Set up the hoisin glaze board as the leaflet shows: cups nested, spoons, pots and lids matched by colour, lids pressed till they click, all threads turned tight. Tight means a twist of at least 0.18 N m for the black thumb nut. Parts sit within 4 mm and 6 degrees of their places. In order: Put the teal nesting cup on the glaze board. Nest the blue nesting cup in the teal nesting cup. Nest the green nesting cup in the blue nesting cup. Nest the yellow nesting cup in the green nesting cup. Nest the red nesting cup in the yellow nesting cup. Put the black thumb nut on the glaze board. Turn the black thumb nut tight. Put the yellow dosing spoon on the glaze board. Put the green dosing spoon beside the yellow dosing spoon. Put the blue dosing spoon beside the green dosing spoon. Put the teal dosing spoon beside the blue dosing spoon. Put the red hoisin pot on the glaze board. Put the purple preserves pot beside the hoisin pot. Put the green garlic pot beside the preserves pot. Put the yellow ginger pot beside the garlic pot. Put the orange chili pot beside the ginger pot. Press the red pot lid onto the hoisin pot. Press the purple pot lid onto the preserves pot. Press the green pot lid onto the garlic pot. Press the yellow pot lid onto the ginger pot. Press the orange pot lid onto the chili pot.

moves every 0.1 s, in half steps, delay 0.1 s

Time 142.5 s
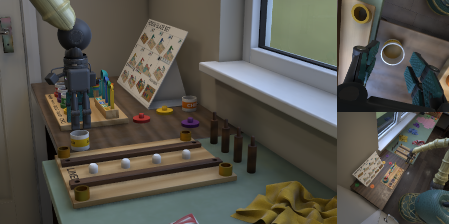C518 R438603559500600500464500593059e367451542

R501540498
R498546499e535520502
R500538500e531518503
R499524502e520512503
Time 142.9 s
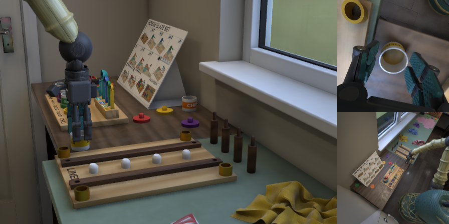C518 R438612558499600500464500593059e374455543

R499512502e508504501
Re502500501
hold
hold
R498498499501500498484
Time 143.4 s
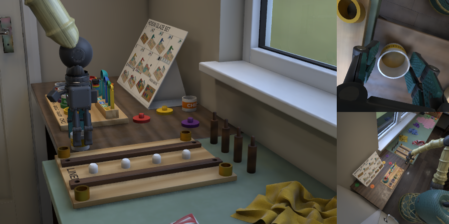C518 R438614558500600500464500593059e375455543

hold
hold
hold
hold
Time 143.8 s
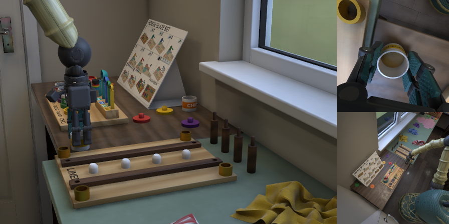C518 R438614558500600500464500593048e375455543

R499500502500500500493
R499498502500500500504
R499490502
R499482504
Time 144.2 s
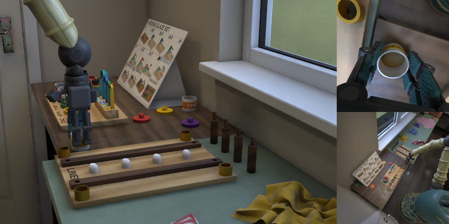C518 R438613558500600500464500593048e374455543

R496470518
R491460535
R486456561
R481456580
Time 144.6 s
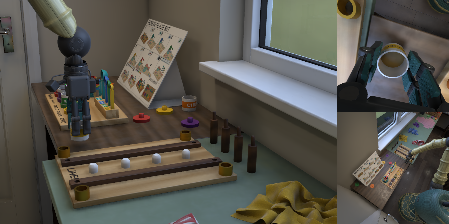C518 R437605566501600500464500593048e368450547

R477460592e473474550
R474466599500500500500e477478551
R473474601
R472482603
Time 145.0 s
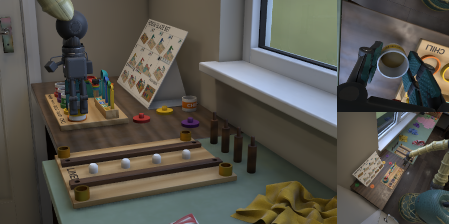C518 R431598587501600499464501593048e363445561

R472494605
R470502604
R471506600503500499500
R472506594
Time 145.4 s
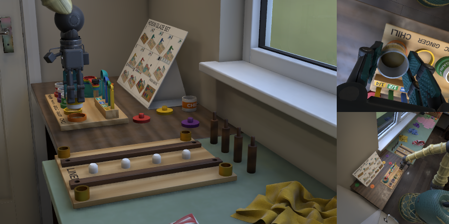C518 R425598610501600499464501593048e362443577

R475504578
R483504562
R490508539
R495512519
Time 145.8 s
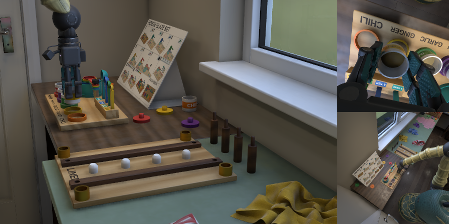C518 R421599624501600500464501593048e361444587

hold
R499502502
hold
hold
R501508498
